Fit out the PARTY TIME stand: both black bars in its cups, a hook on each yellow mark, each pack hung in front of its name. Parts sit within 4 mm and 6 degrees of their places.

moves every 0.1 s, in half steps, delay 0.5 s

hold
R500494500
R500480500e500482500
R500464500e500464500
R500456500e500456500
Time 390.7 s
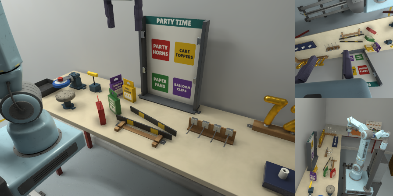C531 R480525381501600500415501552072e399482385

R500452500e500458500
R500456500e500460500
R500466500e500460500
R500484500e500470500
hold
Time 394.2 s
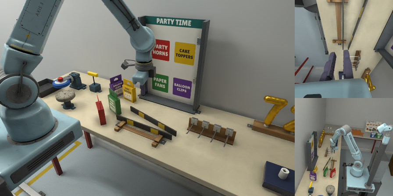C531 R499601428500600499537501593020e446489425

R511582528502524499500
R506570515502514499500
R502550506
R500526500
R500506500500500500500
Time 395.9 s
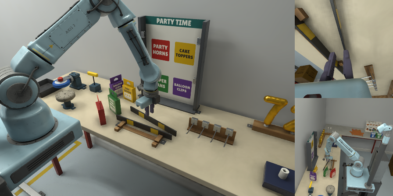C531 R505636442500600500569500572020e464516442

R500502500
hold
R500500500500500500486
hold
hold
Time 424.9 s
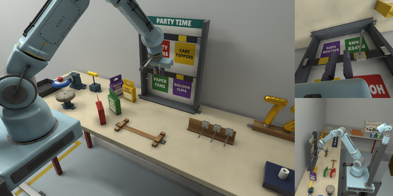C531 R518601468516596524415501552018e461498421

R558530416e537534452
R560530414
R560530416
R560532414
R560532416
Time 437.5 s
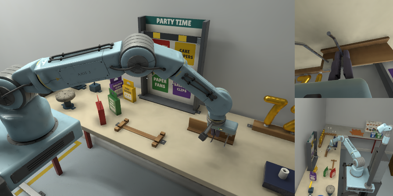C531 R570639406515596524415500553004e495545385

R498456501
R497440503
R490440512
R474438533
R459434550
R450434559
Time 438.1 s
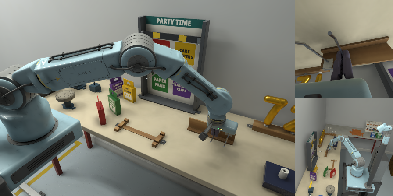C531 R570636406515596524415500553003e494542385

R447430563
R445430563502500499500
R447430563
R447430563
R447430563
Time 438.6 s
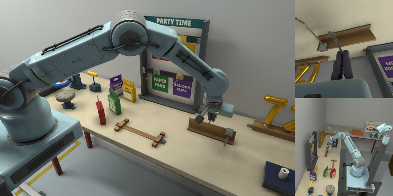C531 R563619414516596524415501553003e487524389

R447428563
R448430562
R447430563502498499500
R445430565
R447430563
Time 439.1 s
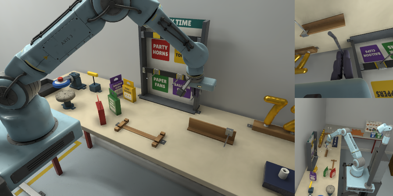C531 R548600431516596525415501553003e474505398

R447430563
R448430562
R448430562502500499500
R447432563
R448432562
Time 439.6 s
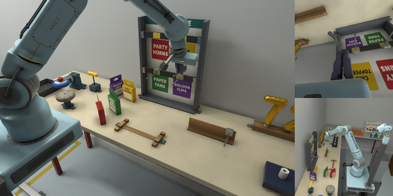C531 R534583446517595526415501552003e462494404

R449430564
R450434561
R460448558
R474464555
R494488547
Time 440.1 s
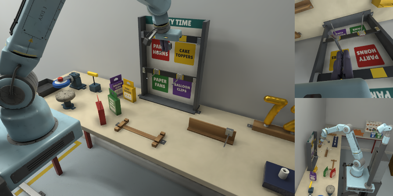C531 R518562465517595527415501552003e444483411

R509506535502500499500
R510510520
hold
hold
hold
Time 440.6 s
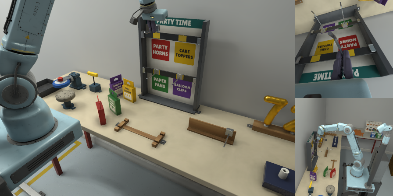C531 R507548481517595526415500552003e439482417

hold
hold
hold
R500506500
R497510499498500501500
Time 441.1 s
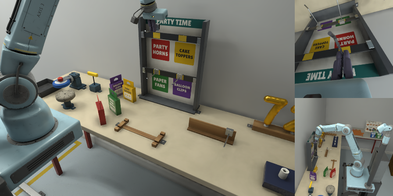C531 R508549484517595527415500552003e440483418

R497510499
R500510500
R503508501
R503506503
R501506504
R500508500498500501500
R500514500496500501500
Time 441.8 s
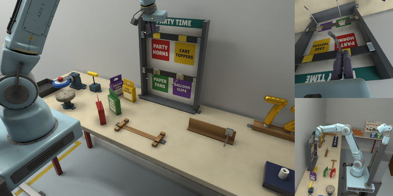C531 R508551484517595526415500552003e440483419

R500520500
R500522500498500501500
R499520498499500503500
hold
R500504500
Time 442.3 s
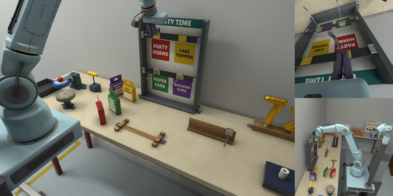C531 R508554485516595525415501552003e441484420

hold
hold
hold
hold
hold
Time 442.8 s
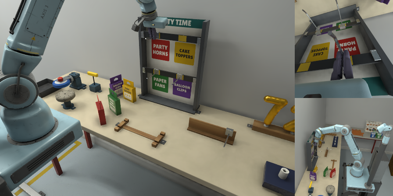C531 R508558484515596524415500552003e443485421

R500500500498500501512
hold
R500500500500500500500
hold
hold
hold
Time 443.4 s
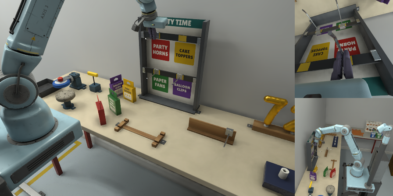C531 R508558485515596524415500552003e443485421

hold
hold
R497490499
R495470498
R498460494
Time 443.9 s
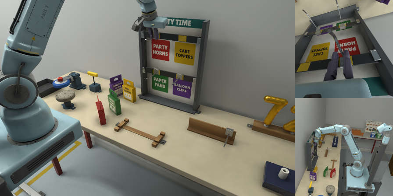C531 R508558485515596524415500552018e443485421

R504464488
R516486475
R530514459
R542540448
R552554438
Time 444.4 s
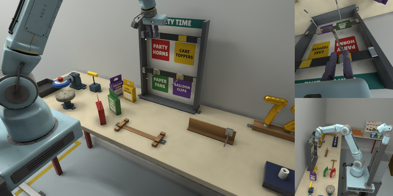C531 R508553484515596524415500552018e441484420

R556556434
R558558431
R556558432
R554556433
R556556432
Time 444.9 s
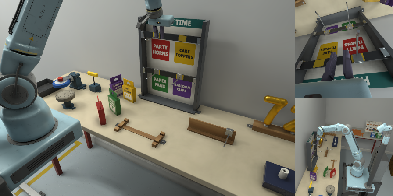C531 R517558473515596524415500552018e446485415

R555556435
R556558434
R555556435
R556558434
R556558432
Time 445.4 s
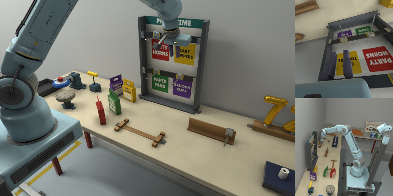C531 R532573454515596524415500552018e458492409

R555556435
R555556435
R556558434
R556558432
R556558432
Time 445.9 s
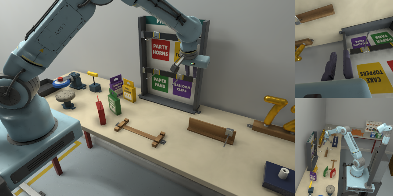C531 R548589436515596524415500552018e472503401

R556556434
R555556437
R556558434
R552562438
R542568448
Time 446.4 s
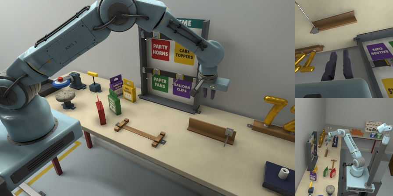C531 R564605418515596524415500552018e485520392

R529564468
R513554484
R504538494
R500516500
hold
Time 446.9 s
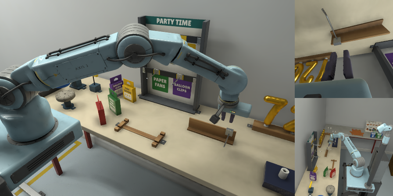C531 R578622401515596524415500552018e495544385

hold
hold
hold
hold
hold
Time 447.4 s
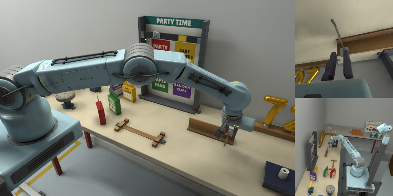C531 R580630399515596524415501552018e496552384

R501520502
R501540502
R503546501
R504536499
R502522499
R500508500
hold
R500500500500502500482
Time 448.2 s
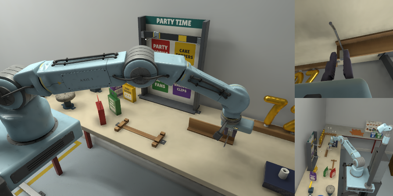C531 R580635400515596524415501552018e497557384

hold
hold
hold
hold
hold
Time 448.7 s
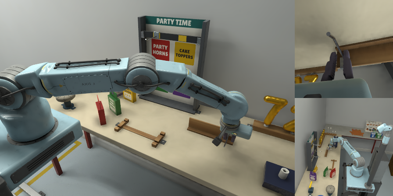C531 R580639400515596524415501553018e497559384

hold
hold
R500480500
R498458501
R498440505
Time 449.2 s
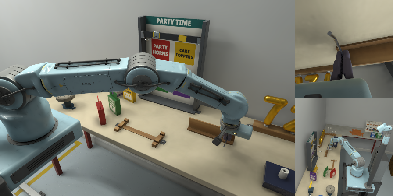C531 R581639400515596523415501553003e497559384

R492436514
R478430532
R464428548
R459424556
R458422558502500499500
R455422557
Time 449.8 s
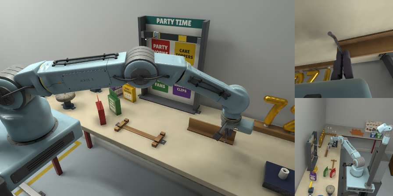C531 R580630400516596523415501553003e496550385

R456422559
R459422560
R458422558502498499500
R458422558
R458424558
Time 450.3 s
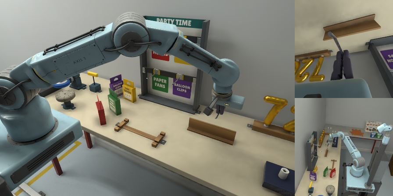C531 R570610414516596524415501553003e488525391

R458424558
R457424557
R459422560502500499500
R459424560
R458424558
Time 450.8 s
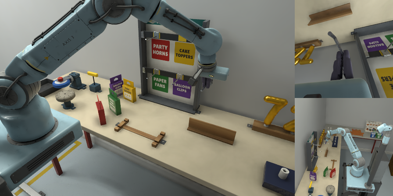C531 R558588430517595525415501553003e476507398

R458422558502498499500
R458422558
R460426560
R470442556
R483462551
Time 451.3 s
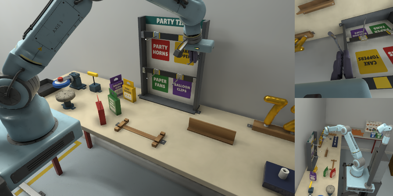C531 R546568446517595526415501553003e463495405

R501488542
R511506534
R509510518
R504502505502500499500
hold
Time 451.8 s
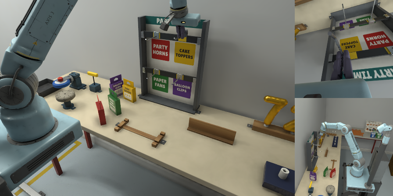C531 R535549461517595527415501552003e455490411

hold
hold
hold
hold
R497504499
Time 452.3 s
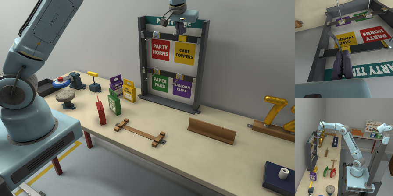C531 R536549467517595527415500552003e457492414

R493508498
R495510498503500501500
R500510500
R503508501
R502506506
R501506504498500501500
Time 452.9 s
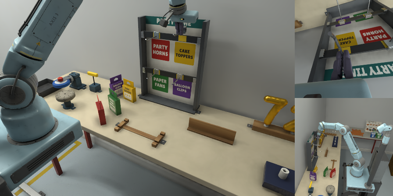C531 R536550467517595527415500552003e457492414

R500510500496500501500
R499516498496500501500
R497520499
R499520498498500501500
R499518498
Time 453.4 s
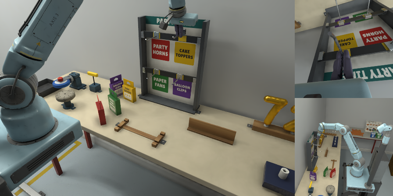C531 R536552467516595528415499552003e458493414

R499512498498500501500
hold
hold
hold
hold
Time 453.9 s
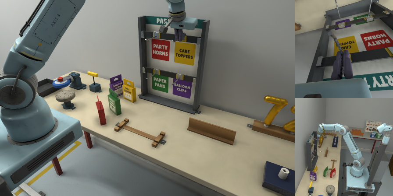C531 R536557467515595526415500552003e459494415

hold
hold
R501498497
R503496497
R503498497
R499502498
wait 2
R499500498
hold
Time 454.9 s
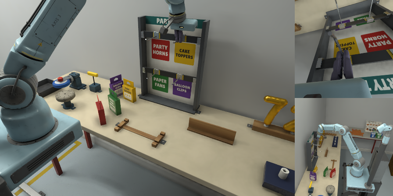C531 R536557467515596525415500552003e459494415

hold
hold
hold
R499500498500500500512
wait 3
R497488499
R495468498
R489456493
